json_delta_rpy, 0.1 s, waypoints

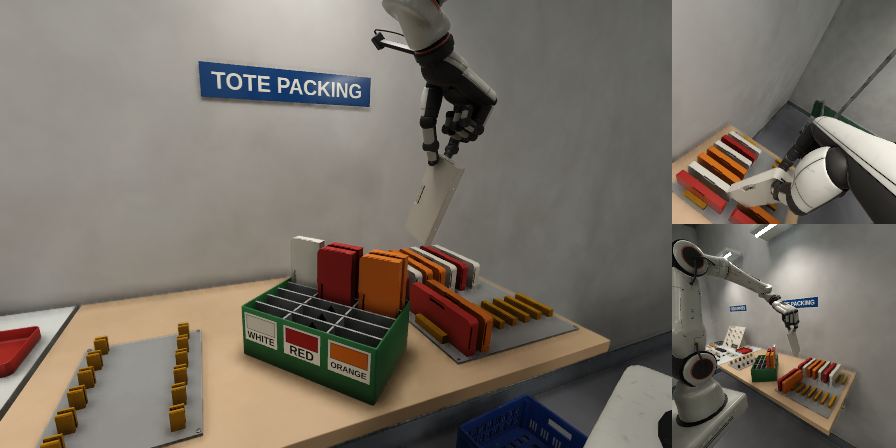R 543 -216 370, 15 -8 -98, -22 -97 5, 4, tips 21 48 176, 22 84 178, 10 64 90, -14 61 80, -32 59 73. Base. Camera 146 399 395, 74 -62 -24, -64 -77 2

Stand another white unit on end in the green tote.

{"arm": {"position": {"x": 7.7, "y": 21.0, "z": 16.0}, "rotation": {"roll": 0.3, "pitch": 1.8, "yaw": 2.7}, "grip": 0.00, "thumb": {"thumb_x": 3.1, "thumb_y": 25.0, "thumb_z": -8.7}, "index": {"index_x": 4.3, "index_y": -24.3, "index_z": -9.7}, "middle": {"middle_x": -0.1, "middle_y": 0.0, "middle_z": -0.2}, "ring": {"ring_x": -0.2, "ring_y": 0.4, "ring_z": -0.4}, "little": {"little_x": 0.5, "little_y": -0.1, "little_z": -0.2}}}
